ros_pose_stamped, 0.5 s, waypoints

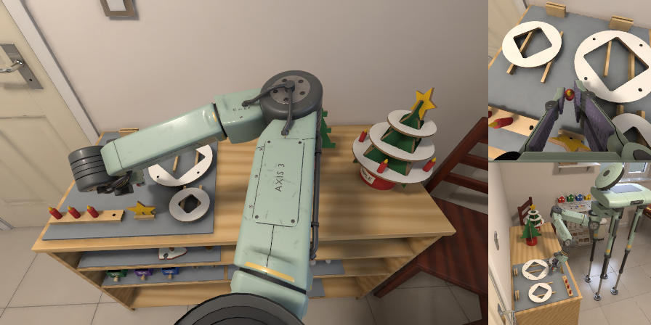R 678 281 90, 59 13 -80, 25 -97 3, 15. Base. Head -3 46. Camera 236 -4 595, 70 -3 -72, -5 -100 0
pose: {position: {x: 0.6781, y: 0.2814, z: 0.0905}, orientation: {x: -0.940, y: -0.122, z: -0.317, w: 0.027}}
gripper: {position: 0.0147}
base: {forward: 0.0000, left: 0.0000, turn_left: 0.000}
head: {pan: -0.050, tilt: 0.799}

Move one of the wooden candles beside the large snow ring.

pose: {position: {x: 0.7218, y: 0.1700, z: 0.0943}, orientation: {x: -0.935, y: -0.128, z: -0.330, w: -0.002}}
gripper: {position: 0.0087}
base: {forward: 0.0000, left: 0.0002, turn_left: 0.000}
